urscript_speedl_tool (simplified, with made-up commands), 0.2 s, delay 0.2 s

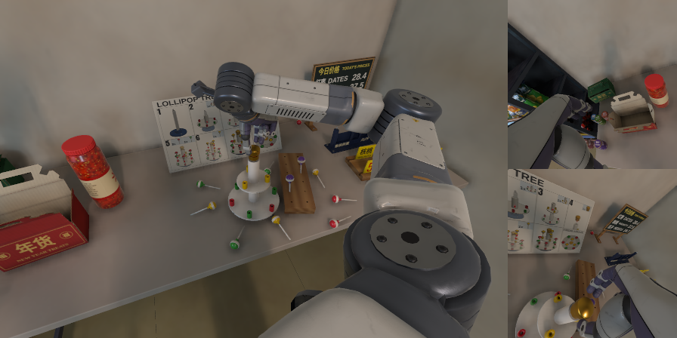R 1 382 529, 1 100 -1, 46 0 89, 42, tips 15 18 124, 23 75 126, 7 75 126, -10 42 58, -22 41 52. L -482 87 237, 0 100 0, 75 0 -66, 96, tips 15 12 123, 21 -106 124, 4 -106 125, -13 -107 122, -28 -104 102. Base. Head -48 42. Camera 634, 0 66 75, 100 0 0

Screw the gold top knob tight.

right: speedl(in_tool([-0.001, 0.001, -0.004, 0.00, 0.00, 0.00]), a=5)
right: rq_move(140)
right: set_thumb([0.000, 0.005, 0.000])
right: set_index([0.000, 0.000, 0.000])
right: set_middle([0.000, 0.000, 0.000])
right: set_ring([0.000, 0.000, 0.000])
right: set_little([0.000, 0.000, 0.005])
left: speedl(in_tool([0.000, 0.000, 0.000, 0.00, 0.00, 0.00]), a=5)
left: rq_move(0)
left: set_thumb([0.000, 0.000, 0.000])
left: set_index([0.000, 0.000, 0.000])
left: set_middle([0.000, 0.000, 0.000])
left: set_ring([0.000, 0.000, 0.000])
left: set_little([0.000, 0.000, 0.000])
set_base([0.000, 0.000, 0.00])
set_head([0.00, 0.00])
